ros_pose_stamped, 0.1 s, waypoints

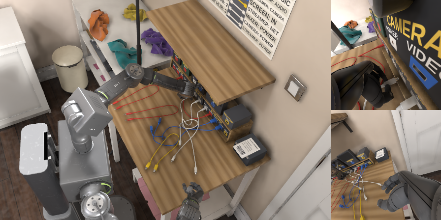R 429 -125 192, -21 86 -47, 91 0 -41, 23, tips 12 22 105, 20 57 105, 5 57 106, -8 34 56, -18 33 50. L 616 462 26, 41 -6 -91, 32 -93 20, 2, tips 15 -28 90, 16 -47 92, 5 -38 53, -9 -36 47, -18 -35 43. Base. Camera 160 -640 1395, 17 60 -78, 97 -23 4
right_pose: {position: {x: 0.4286, y: -0.1245, z: 0.1918}, orientation: {x: -0.673, y: -0.530, z: -0.214, w: 0.470}}
right_gripper: {position: 0.0227}
right_thumb: {thumb_x: 0.0123, thumb_y: 0.0217, thumb_z: 0.1047}
right_index: {index_x: 0.0197, index_y: 0.0570, index_z: 0.1053}
right_middle: {middle_x: 0.0048, middle_y: 0.0570, middle_z: 0.1058}
right_ring: {ring_x: -0.0082, ring_y: 0.0338, ring_z: 0.0555}
right_little: {little_x: -0.0179, little_y: 0.0330, little_z: 0.0498}
left_pose: {position: {x: 0.6157, y: 0.4620, z: 0.0261}, orientation: {x: 0.960, y: 0.180, z: 0.202, w: 0.068}}
left_gripper: {position: 0.0017}
left_thumb: {thumb_x: 0.0151, thumb_y: -0.0280, thumb_z: 0.0903}
left_index: {index_x: 0.0163, index_y: -0.0469, index_z: 0.0919}
left_middle: {middle_x: 0.0052, middle_y: -0.0377, middle_z: 0.0525}
left_ring: {ring_x: -0.0086, ring_y: -0.0358, ring_z: 0.0468}
left_little: {little_x: -0.0181, little_y: -0.0348, little_z: 0.0430}
base: {forward: 0.0000, left: 0.0000, turn_left: 0.000}

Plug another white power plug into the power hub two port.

right_pose: {position: {x: 0.4286, y: -0.1245, z: 0.1918}, orientation: {x: -0.675, y: -0.528, z: -0.215, w: 0.468}}
right_gripper: {position: 0.0226}
right_thumb: {thumb_x: 0.0123, thumb_y: 0.0218, thumb_z: 0.1047}
right_index: {index_x: 0.0197, index_y: 0.0563, index_z: 0.1053}
right_ring: {ring_x: -0.0082, ring_y: 0.0340, ring_z: 0.0551}
right_little: {little_x: -0.0177, little_y: 0.0330, little_z: 0.0499}
left_pose: {position: {x: 0.6156, y: 0.4617, z: 0.0260}, orientation: {x: 0.960, y: 0.180, z: 0.202, w: 0.068}}
left_gripper: {position: 0.0004}
left_thumb: {thumb_x: 0.0166, thumb_y: -0.0338, thumb_z: 0.0878}
left_index: {index_x: 0.0167, index_y: -0.0412, index_z: 0.0891}
left_middle: {middle_x: 0.0052, middle_y: -0.0377, middle_z: 0.0530}
left_ring: {ring_x: -0.0087, ring_y: -0.0360, ring_z: 0.0465}
left_little: {little_x: -0.0175, little_y: -0.0340, little_z: 0.0436}
base: {forward: 0.0000, left: -0.0006, turn_left: -0.001}
